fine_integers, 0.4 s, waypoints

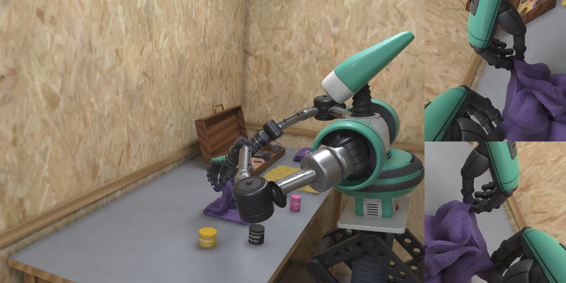R 501 -54 126, 28 -8 -96, 71 68 15, 0, tips 16 44 122, 20 60 126, 4 57 126, -13 52 122, -27 54 110. L 500 77 124, 27 8 -96, -72 68 -14, 0, tips 17 -44 122, 23 -60 126, 4 -58 125, -13 -53 122, -28 -54 109. Base. Camera -141 1411 690, 44 -86 -26, -89 -46 2
50112,-5352,12595,11475,26132,608,0,1596,4414,12181,2021,6027,12556,365,5740,12554,-1251,5184,12172,-2722,5420,10958,49974,7727,12356,-11507,26190,-513,0,1665,-4405,12166,2253,-5991,12550,382,-5819,12467,-1251,-5285,12192,-2794,-5447,10881,0,0,0

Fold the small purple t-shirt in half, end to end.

46814,-5390,8800,11475,26192,523,0,1913,6914,10872,1977,4031,11748,440,4749,12105,-1252,5176,12173,-2716,5416,10958,46717,7799,8548,-11505,26209,-485,0,1919,-6696,10912,2018,-4118,11790,438,-4953,12066,-1252,-5279,12193,-2791,-5443,10882,10,7,0
